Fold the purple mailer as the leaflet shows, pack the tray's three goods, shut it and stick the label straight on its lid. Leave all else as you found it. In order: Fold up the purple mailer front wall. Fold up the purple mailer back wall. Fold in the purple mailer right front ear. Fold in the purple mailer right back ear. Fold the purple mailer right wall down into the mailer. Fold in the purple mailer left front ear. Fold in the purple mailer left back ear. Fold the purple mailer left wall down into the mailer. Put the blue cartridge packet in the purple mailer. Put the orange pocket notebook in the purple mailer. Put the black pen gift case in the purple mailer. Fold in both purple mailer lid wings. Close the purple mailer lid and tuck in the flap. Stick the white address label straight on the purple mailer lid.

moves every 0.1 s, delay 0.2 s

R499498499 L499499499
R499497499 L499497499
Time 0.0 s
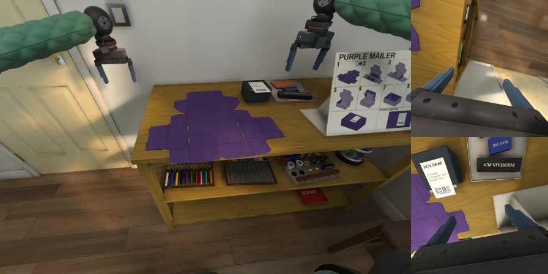C543 R600558415500600500599500512110e671523311 L407574422500600500401500488110e341535315

R499493499e496495506 L499494499e504498505
R499488499e496489506 L499488499e504492505
R499482498e496484506 L499483498e504487505
R499479498e496481506 L499479498e504484505
R499474499e495477507 L499475499e505480506
R499471499e495476507 L500471499e505478506
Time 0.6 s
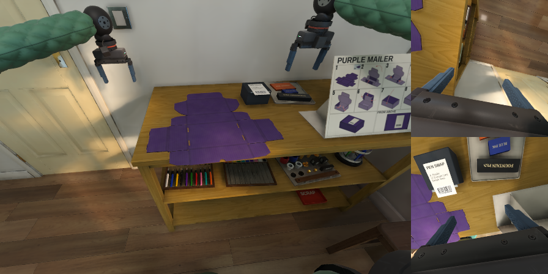C543 R600558414500600500599500512110e671522311 L406574422500600500401500488110e341534314

R499470499e495475507 L500471499e505478506
R499471499e495475507 L499472499e505478506
R499475498e495477507 L499476499e505480505
R499477498e496479506 L499478499e505481505
R499479499e496479507 L499479499e505482506
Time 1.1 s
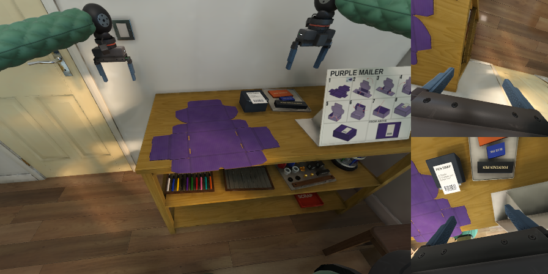C543 R600556415500600500599500512110e671521311 L407572422500600500401500488110e341534315

R499478499e496478507 L499478498e504482506
R499476499e495477507 L499476498e504480505
R499475498e495478507 L499476498e505480506
R499477498e495479507 L499479499e505482506
R499477499e495478507 L500477499e505482506
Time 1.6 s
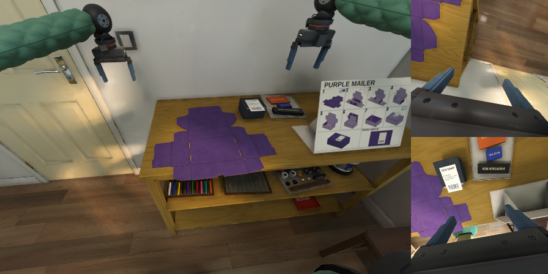C543 R600556414500600500599500512110e671521311 L406572422500600500401500488110e341534314

R499477499e495478507 L500478499e505482506
R499477499e495479507 L499477499e505482506
R499478498e495480507 L499479499e505482506
R499479498e495481507 L499480498e505483506
R499480498e495481507 L499481498e505485506
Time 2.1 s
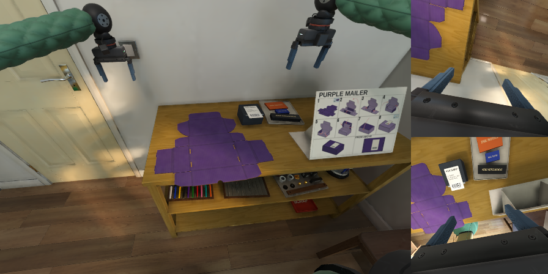C543 R600556414500600500599500512110e671521311 L407572422500600500401500488110e341534314

R499480499e495481508 L499480499e505485506
R499478499e495480508 L499478499e505483507
R499476499e495478508 L499477499e505480506
R499475498e495476507 L499476498e505479506
R499476498e495477507 L499476498e505480506
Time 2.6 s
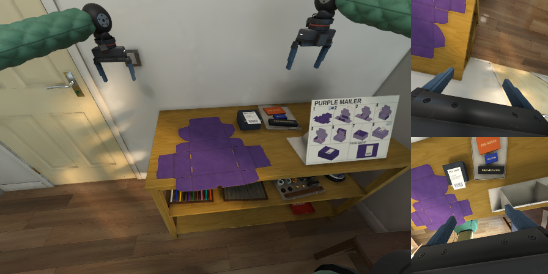C543 R600556414500600500599500512110e671521311 L407572422500600500401500488110e341534314

R499479498e495478507 L499479498e505482506
R499482499e495479508 L499483499e505483507
R499488499e495485508 L499489499e505489507
R499494499
hold
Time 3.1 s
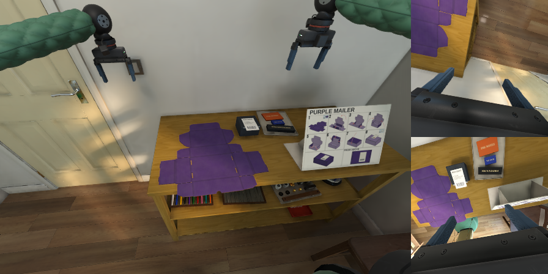C543 R600558414500600500599500512110e672522311 L407574422500600500401500488110e340535314

hold
hold
hold
hold
R498498498
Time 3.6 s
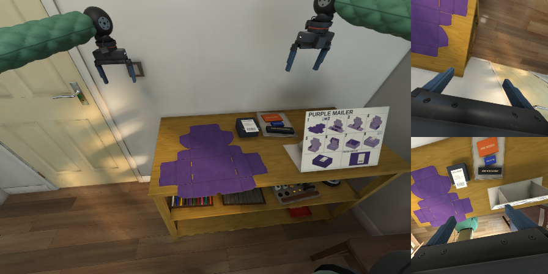C543 R600558414500600500599500512110e672523310 L407574422500600500401500488110e340536314

R494501497500499499500
R489505496500498498500
R483510495500497496500
R476514493500497495500e488507520
R471518490500496495500e487510522
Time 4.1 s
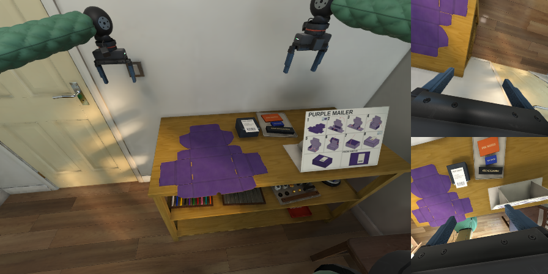C543 R596561413503600500599497514110e670523312 L406574422500600500401500488110e340536314

R466523487500495494500e486511523
R462525484501494494500e484509524
R458528481501492494500e483513526
R456530478502492494500e482516527
R454531475502491494500e480519529
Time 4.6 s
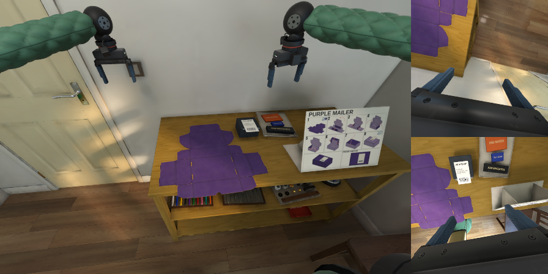C543 R579573407513599501596487524110e666528321 L407574422500600500401500488110e341535314

R454532472503491494500e479522529
R454531469503491495500e479524528
R454531466503490497500e480527526
R456528464504490498500e479529525
R458527462504490499500e480530523
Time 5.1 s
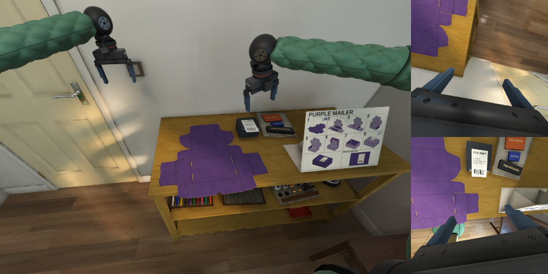C543 R556590393522597509589476538110e658539332 L407574421500600500401500488110e341536314

R460524462504491500500e481528521
R464521463504492501500e481530519
R467518463504492502500e483529517
R471516464504493503500e484528513 Le506502507
R476513468503494503500e486526511
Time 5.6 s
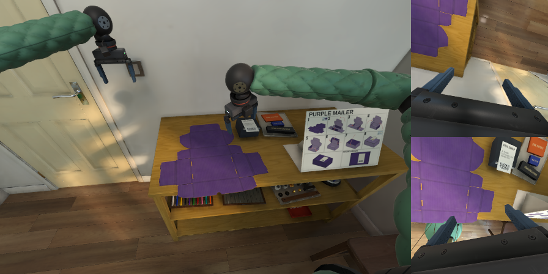C543 R536603374520596520582473550110e649552342 L407574421500600500401500488110e341535314

R480509471502495503500e488524509
R484507476502495503500e491521506
R488504481502496503500e493516504
R491504485e495513504
R495501491501499501500
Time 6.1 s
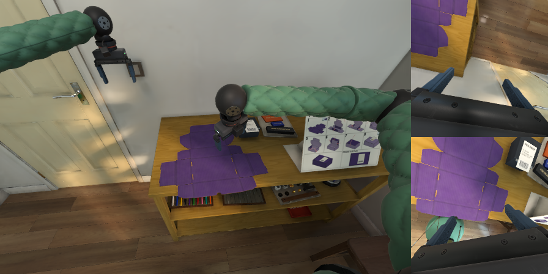C543 R526609361513596526579474556110e644563345 L407574422500600500401500488110e341536314

hold
hold
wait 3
R501498498
hold
R501498498
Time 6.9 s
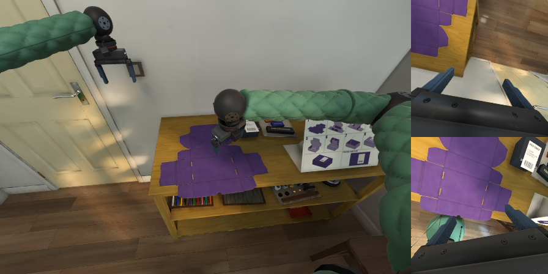C543 R525609359512596527578474557110e643564346 L407574422500600500401500488110e341535314

hold
hold
R496502498501496499476 L505502501498497497484
R490506498503492498460 L511507503496492494468
R482512497506487495460 L518515507492487490500
R476516496509482493460 L523521510489483486471
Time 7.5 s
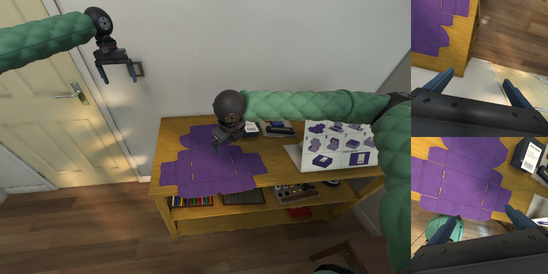C543 R523610359511595529575472560104e642565348 L409575423504600497401503483091e342537315

R470519495510479492460 L527524511488480484500
R469520494510478493460 L526524511488480483484
R469520492510477493470 L528523510488480483500e517527518
R470519490510478493476e467503517 L527522510488480483484
R470520487511478492500 L529523510487479483500
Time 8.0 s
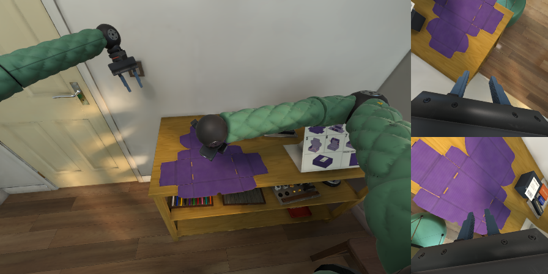C543 R509620356509587548545453576013e626568357 L421588428534592483416521450046e349548322

R472522485510479493500 L528524511487479484485
R474527482509480493500 L527524511488480484500
R474533479508481494500 L528524512488479483485
R477538476508483495500e465518509 L528523511488480483500
R480541475507485495500e467521507 L529524511488480484500
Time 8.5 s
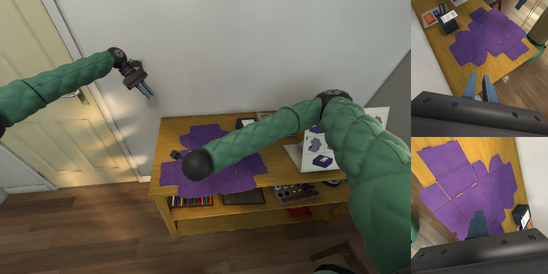C543 R494634349499577564509436576000e606573365 L435600434566573482449526418000e352564326

R487543476505488496500e473523503 L529528511488480485500
R494542480503492497500e485524500 L529533511489482486500
R503535484502495499500e495519497 L529540511491484487500e518540505
R508524488 L529543512492486488500e521539506
R511512490 L530547512492486489500
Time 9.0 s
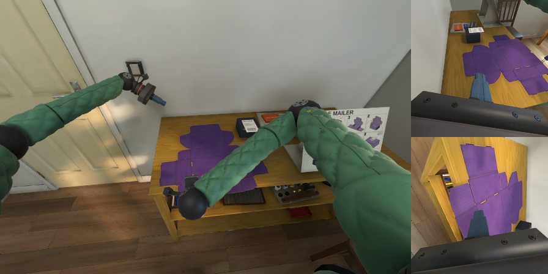C543 R488655338491571570491430570000e594584367 L450617441586551494484516403000e356581325

R510504491 L530549512492486489500
R507499494 L527547511493487490500
R505499495 L527549509494488491500
L523549507496492494500e535546502
R502499498 L519549505497495496500
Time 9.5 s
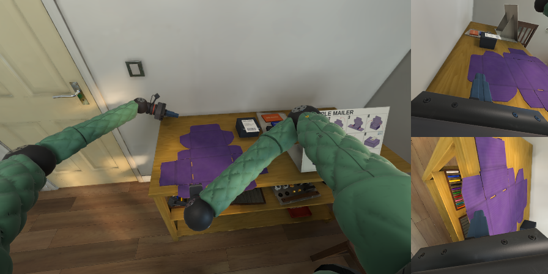C543 R492658335491571570491430570000e595587365 L464642447594534509509503400000e366602325

L513540502
L508526500
R501498499 L504513499
hold
hold
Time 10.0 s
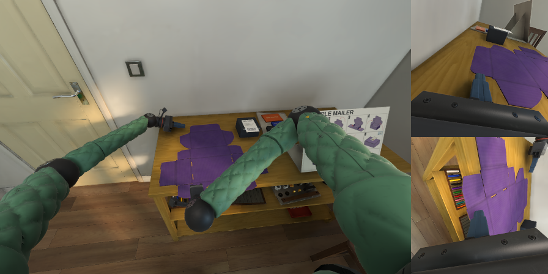C543 R492658334491571570491430571000e595587365 L469661449594531512513500401000e375615325

hold
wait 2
L501497499
L502496498
hold
hold
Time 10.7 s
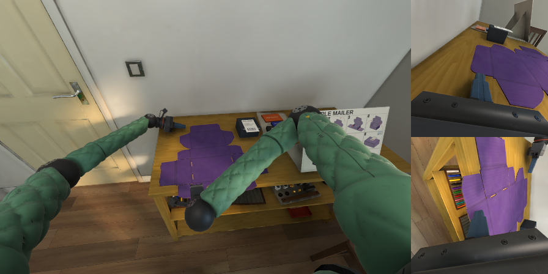C543 R492658335491571570491430570000e595587365 L470660449594531512513500401000e375615325

hold
R501502499
R501505498
R501510498
R501512498
R501511498
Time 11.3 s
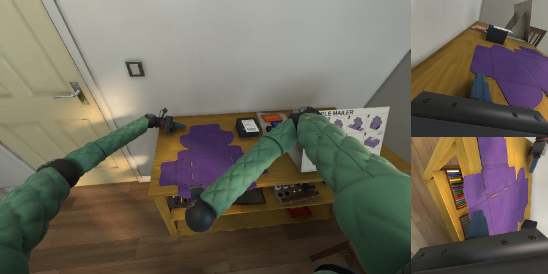C543 R492661334491571570491430570000e595589365 L470660449594531512513500401000e375615325

R501508498
hold
hold
R501500499
hold
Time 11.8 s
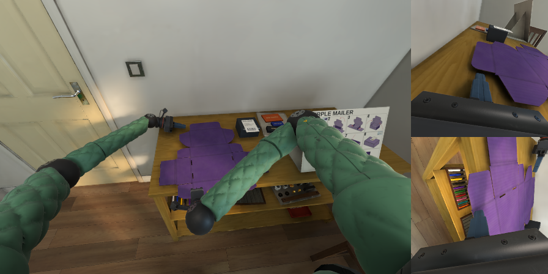C543 R492664334491571570491429570000e595591364 L470660449594531512513500401000e375615325

hold
R501501499
hold
R501501499
R501501499
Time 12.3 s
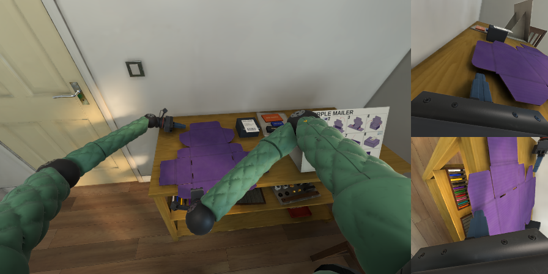C543 R492664334491571570491429570000e595591364 L470660449594531512513500401000e375615325

hold
hold
hold
L506498500
L513497501
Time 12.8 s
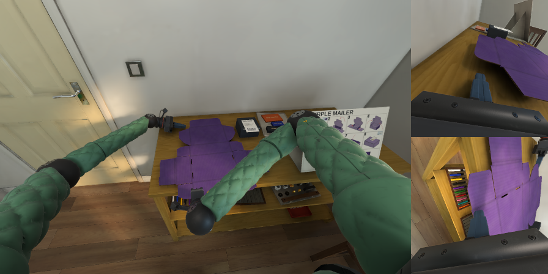C543 R492665334491571570491429570000e596591364 L470660449594531512513500401000e375615325

L523496502
L527496503500499500500e521500512
R501497499e501492502 L525497502
R501494500e502491502 L518497501
R501489502
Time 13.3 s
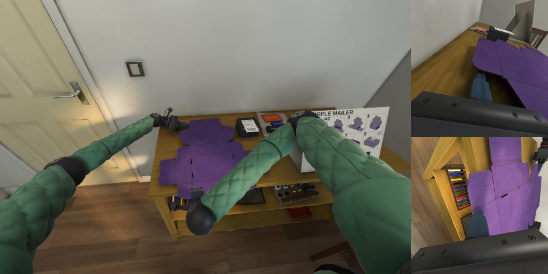C543 R492665334490571570491429570000e595591364 L480659450594531513514500401000e380615328

R502485505 L503498499
R505483512
R509485520
R511490529e528474497
R512495534e528473496
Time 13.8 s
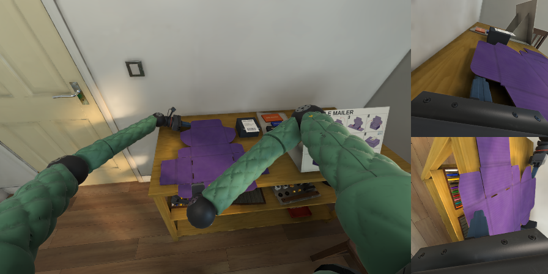C543 R494658339491571570491430571000e601584365 L482659450594531513514500401000e381615329

R511501533e526481494
R508506529
R505511519
R502511511 L500497499
R501510504 L500489497
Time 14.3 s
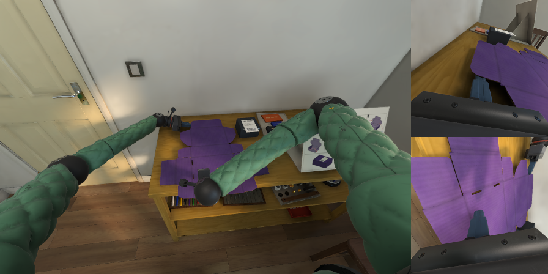C543 R499660355491571570491430571000e611577362 L482659450594531513514500401000e381615329

R500506501 L500478495
L501464491
R500500499 L502453488
L503447483e481479500
L503448479e479477498
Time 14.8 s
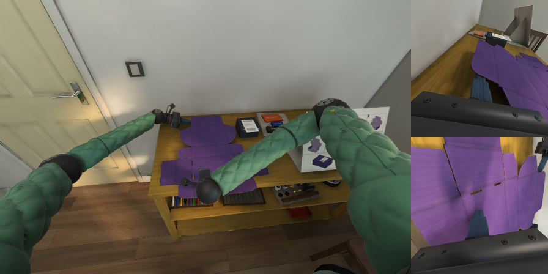C543 R499663356491571570491429570000e612578362 L482647447594531513514500401000e374610327

L503449474
L504451470
L506454465
L506458462
L506461458e478481489
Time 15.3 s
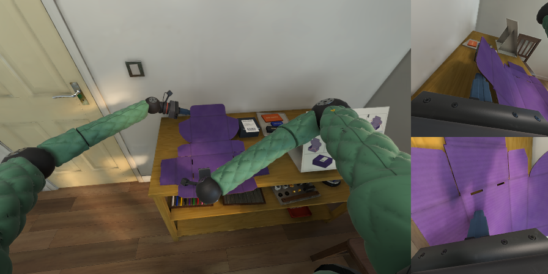C543 R499662356491571570491429570000e612578362 L484622434594531513514500401000e360598323

L507466456e478480488
L507469453
L508473450
L508478448
L509482446
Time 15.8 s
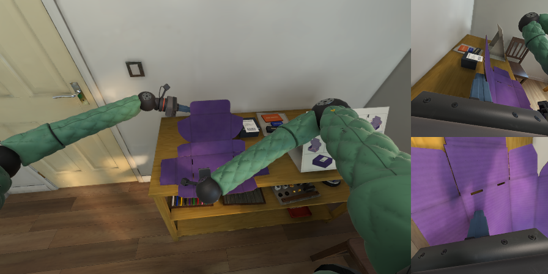C543 R499662357491571570491429570000e612578362 L487605412594531514514500401000e346587315

L508488446e484489485
L508492446e485490485
L508497446e486491485
L509500448
L507502458
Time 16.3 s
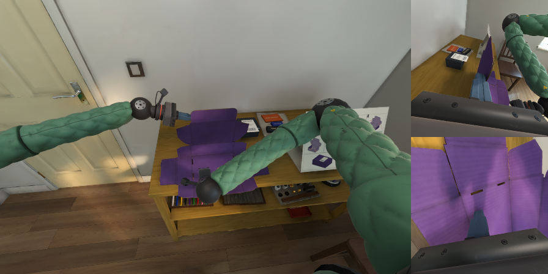C542 R499662357491571570491429570000e612578362 L491600387594531513514500401000e337580307

L505502472
L502499494
L500497513
L497496532
R500501500500499500500 L495496545
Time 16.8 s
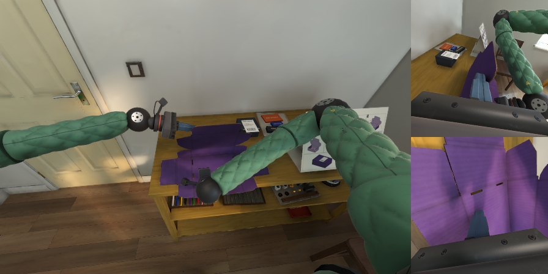C542 R499663357491571570491429570000e612578363 L492601375594531513514500401000e333577303

L493498551e519514520
R500500499500500500500 L494502553
L493506552
L494512552
L494517551
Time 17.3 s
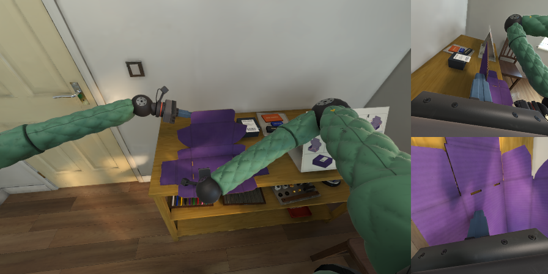C543 R499663357491571570490429570000e612578362 L489602401594531513513500401000e341584311

L493520548e527518521
L489522542e524517517
L484520534
L475514516500499502500
L467506500500499503500
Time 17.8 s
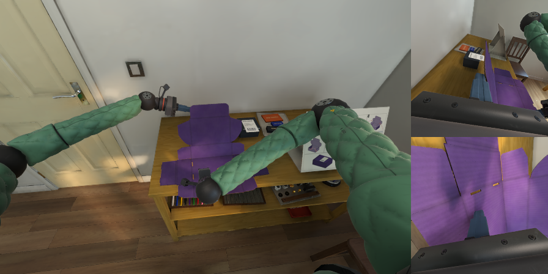C543 R499663356491571570490429570000e612578362 L483612424594531512513500401000e352592318

L471498479500500508500
L484496464498500512500
L498500457497501516500e483462495
L508510456495503518500e492462503
R501500500 L514522459494505518500e502472510
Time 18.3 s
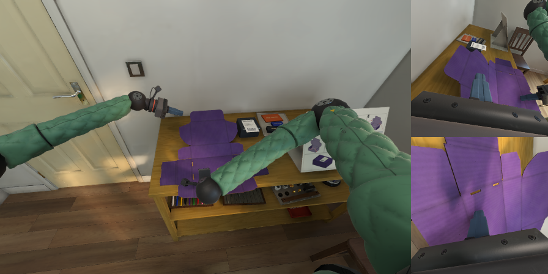C543 R499663356491571570490429570000e612578362 L473614414588545512514499401000e342582311

L516533462492506517500e510481516
L517539465491506517500
R501499500 L517540465491506517500
R500493497 L517539466492506517500
R500488492e498493502 L517540465492507516500
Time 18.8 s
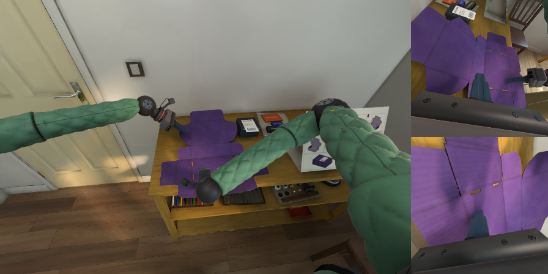C543 R499663357491571570490430570000e612578362 L480630395571570497506489401000e344569318

R498483481e494494504 L517538465493506514500
R495483470e487501505 L517539465494505512500
R492489460e479513505 L517539467496503508500
R489495455e471520506 L516537471498502504500
R490500454502500500500e467526505 L511533478499500502500
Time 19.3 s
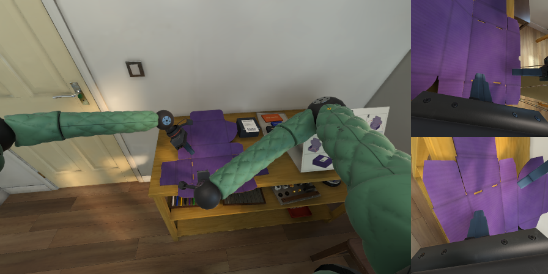C543 R497657346490571570491430570000e606579364 L488652377553583482500479402000e354569327

R492503458505500500500e467529503 L507525486
R496509465509500501500e468530500 L504516494500500500500
R499513472512500502500e470528499 L502509497
R501513480511500502500
R502509487509500501500 L501503499
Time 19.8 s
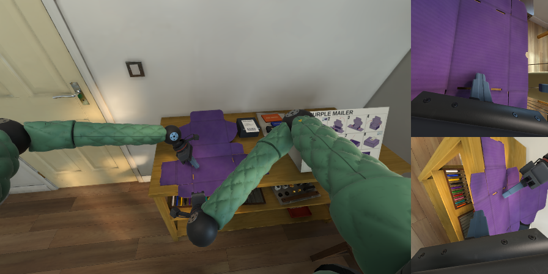C543 R494660326489563577491422562000e588594366 L492663371552584481500478403000e357575329

R502504495
hold
hold
hold
R500504500
R500511502500501500500
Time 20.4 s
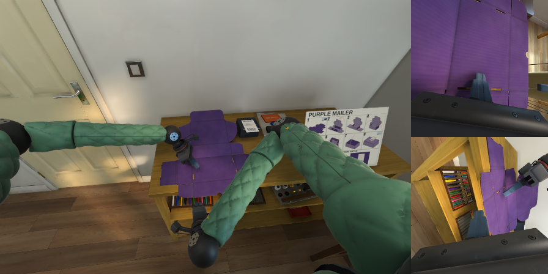C542 R494663324489556582492417556000e583599365 L492663371552584481500478403000e357575329

R499518507 L500504499
R499521514500501500500e507499499 L500505499
R498518521e509493501
R498512526e511488502 L501506499
R498507523e511488502
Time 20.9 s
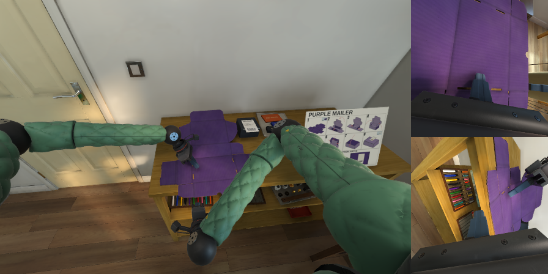C542 R493671328490556582493417556000e584600365 L492663372552583481500478403000e357575329

R499501516500500501500e508490501
R500492508e505489502
R501481502499500500500
R504472501496500499500
R508469504491500499500
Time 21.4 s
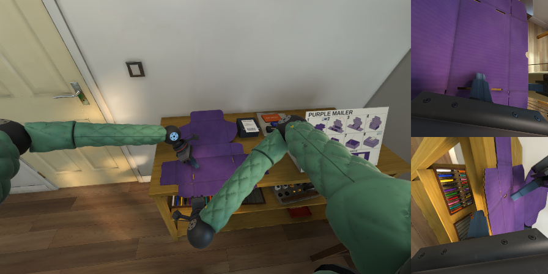C542 R492671337490556582493417556000e587595366 L492663372552583481500477403000e357575329

R514469510486500498500e541463500
R519472514481500498500e551455496
R522476518478500498500e556451491 L499506498
R522479520477501497500e557454488
R517481523477501497500e548458487
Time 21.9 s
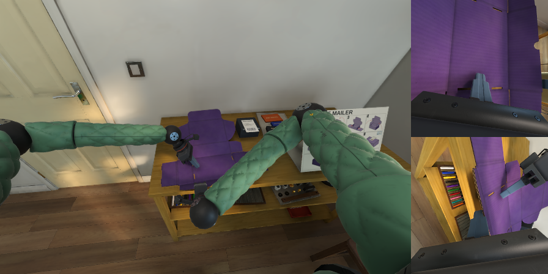C542 R498658341492574567491432573000e607577365 L492663372552583481500478402000e357575329

R510482525478501497500
R503484527478501498500
R499487526479500498500
R498492523483500498500
R497497520489500499500
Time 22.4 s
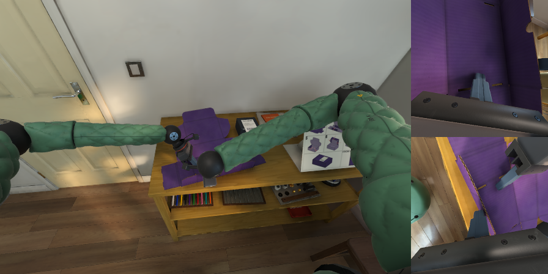C542 R503650352496595532489467594000e623560360 L492663372553583482500478402000e357575329

R497503518494501499500
R498507516
R499510512
R500510508501500500500
R500507503
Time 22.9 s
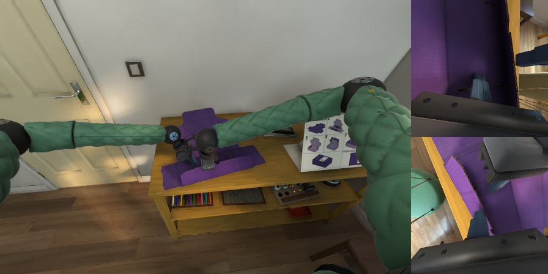C542 R502651362498598518488482598000e623559360 L492663372552583482500478402000e357575329

Re496500502
hold
hold
R500495500500497500500
R500490500500493500500
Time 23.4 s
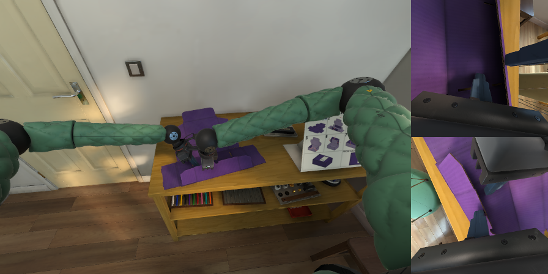C542 R502652363497598519488481598000e622558360 L492662372552583482500478402000e357575329

R499492503500489499500
R498499505500487499500
R497506506500490500500
R498509505 L498505497500500501514
R499507502 L495499498501497500500
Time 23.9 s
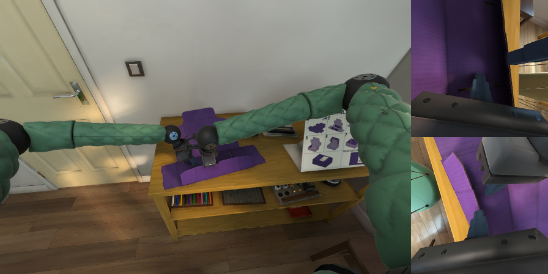C542 R502650365495598518473482595000e623556359 L492662372552583482500478402000e357575329

L490491500503492499532e488493491
L482479504507487496500e476488481
L477468509510484492529e468487472
L470468514510486488500
L465472520510489485524
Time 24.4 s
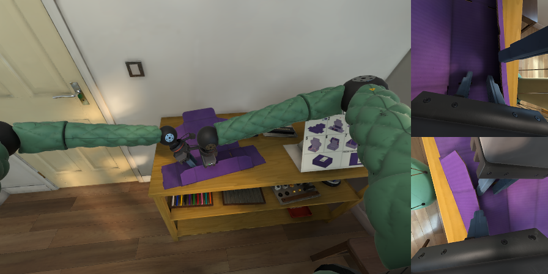C543 R501652366494598518471481594000e623557359 L489660372556582491510483402032e351572324

L461480524510492483500
L459482527510494482519
L460485528510495482500
L464488528510496482511e486539464
L471494532509497481500e497541477
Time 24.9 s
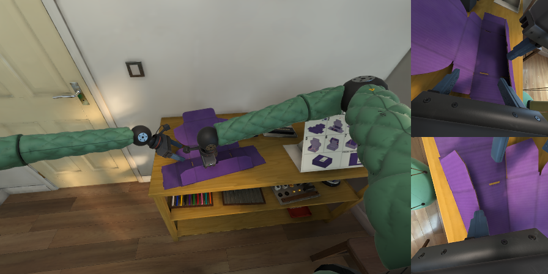C542 R502653366494598518471481594000e624558359 L469646385577561518526496403094e330580297

L476499540508498479500e508549488
L486504542507499480500e519555498
L497508539506499482500e528561504
L512509531504499487500e533560508
L526509521503499493500e534551512
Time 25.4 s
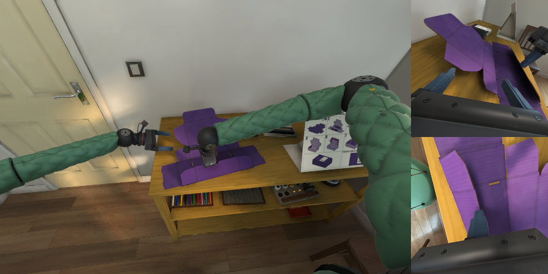C542 R502653366495598518471481594000e624558359 L456645403591531527529500404105e333602290

L535506515
L538506511501500499482
L535506506
L529505497500500500469
R500502497 L521502487
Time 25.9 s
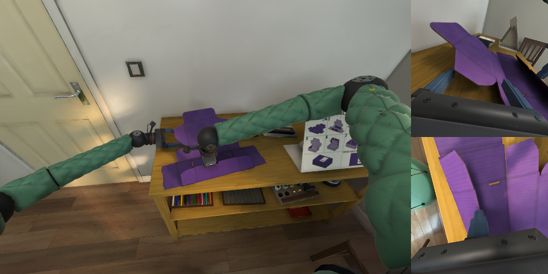C543 R502653366494598518471481594000e624557359 L470650413594521529529500404089e346617297

L514501479500500500483
L510500473
L509500472500500500482
L510499471e495500494
L510500472500500500487
